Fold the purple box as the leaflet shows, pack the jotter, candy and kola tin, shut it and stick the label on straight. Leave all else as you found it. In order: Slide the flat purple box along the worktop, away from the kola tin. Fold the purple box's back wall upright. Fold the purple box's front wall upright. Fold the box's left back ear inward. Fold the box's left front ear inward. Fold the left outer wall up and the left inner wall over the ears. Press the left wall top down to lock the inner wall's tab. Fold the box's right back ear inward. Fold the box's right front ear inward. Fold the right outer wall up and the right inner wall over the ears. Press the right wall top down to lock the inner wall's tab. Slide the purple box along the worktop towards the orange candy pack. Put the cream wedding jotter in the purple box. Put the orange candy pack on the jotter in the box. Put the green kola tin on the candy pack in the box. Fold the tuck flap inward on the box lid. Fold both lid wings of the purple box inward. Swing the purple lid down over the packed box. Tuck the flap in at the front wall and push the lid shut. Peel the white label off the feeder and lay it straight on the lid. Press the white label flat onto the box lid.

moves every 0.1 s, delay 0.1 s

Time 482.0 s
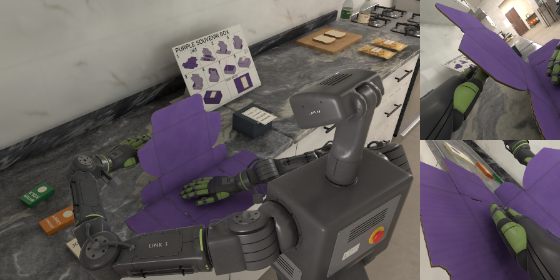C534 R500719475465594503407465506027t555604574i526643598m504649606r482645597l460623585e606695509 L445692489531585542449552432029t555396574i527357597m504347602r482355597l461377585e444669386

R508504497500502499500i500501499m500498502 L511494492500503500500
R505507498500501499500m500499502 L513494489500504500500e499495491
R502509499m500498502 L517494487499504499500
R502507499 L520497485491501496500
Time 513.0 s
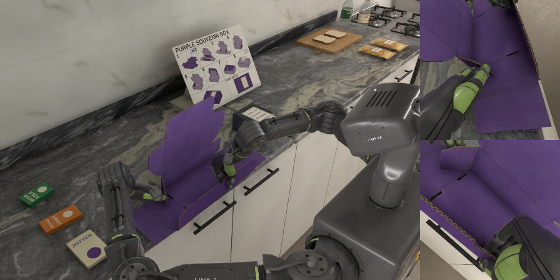C534 R512702483512599491420515558000t515535623i521549625m504548624r488545620l472549610e594656510 L453702447493599487465485407029t555396574i525357597m504347602r483355597l461377585e467659361

L530499506497491500500
L530500509497488500500
L528500511498486500500i501499499
L527502514499485500500i499499500m502499499
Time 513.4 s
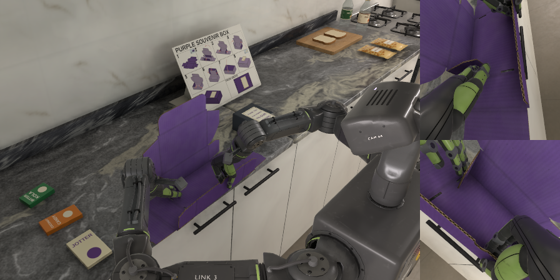C534 R512701483512599491420515558000t515535623i521549625m504548624r488545620l472549610e594656510 L465702449495598481480480404028t555396574i528357597m503348603r483355597l461377585e467657361

L524504517501485499500m502498498
L521505519503486499500
L515506519503488500500
L510506518504491500500m501498498
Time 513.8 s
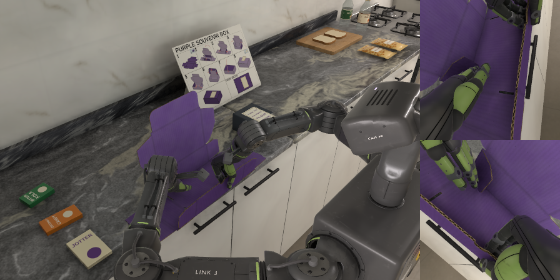C534 R512701484512599491420515558000t515535623i521549625m504548624r488545620l472549610e594656510 L475704456500598482501482402029t555396574i527356597m505347603r483355597l461377585e467658365

L504506517504494500500m500499499
Rt498524490r500499500 L501505515503496500500m499500500r499500500
L500502509m499501501
L500500501500500500500
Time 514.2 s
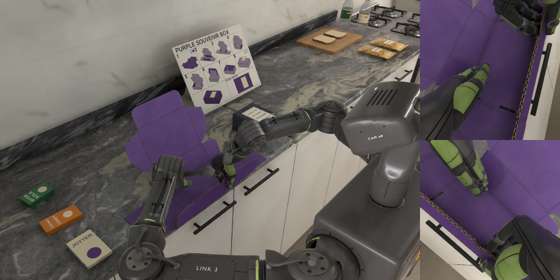C534 R512701484512599491420515558000t515535623i521549625m504548624r488545620l472549610e594656510 L476707463501599487509487401030t555396574i527356597m505346601r483356598l461377585e468660370

L497495489498505500500r499499499
L493491478495510500500e497490486
L487489474495514501500
L482490474496516500500r501500500
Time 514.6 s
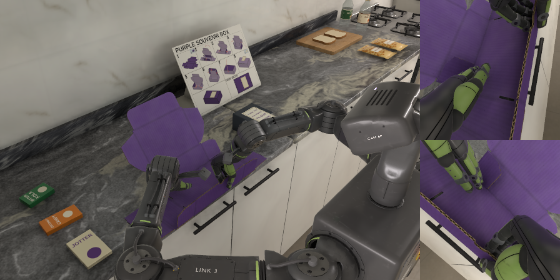C534 R512701484512599491420515558000t515535623i521549625m504548624r488545621l472549610e594656510 L474705457500599483500483401030t555396574i527356597m504346602r482355597l461377585e467658367

L474491476498517500500
L467491476500518500500
L461489475502516500500
Ri498482491m501498499 L460488475502512500500
